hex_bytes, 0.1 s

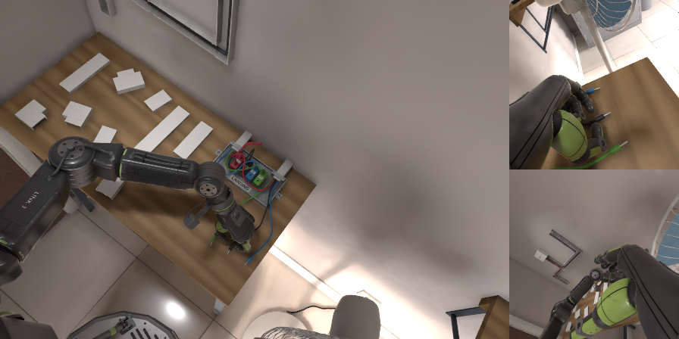R 37 659 -73, -68 1 73, 73 1 68, 96, tips 15 -12 123, 21 106 124, 4 106 125, -13 107 122, -28 104 102. L 50 1025 254, -13 98 -17, -86 -3 51, 8, tips 17 -31 107, 18 -63 108, 6 -43 74, -10 -40 66, -21 -39 59. Base. Camera 1043, 10 90 41, 99 -11 0

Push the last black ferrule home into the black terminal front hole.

8008008008008008000008008008008008008008008008008008008008008008007FB7F28208108027F4E9F800800800800800800800800800800800800800800800800800800
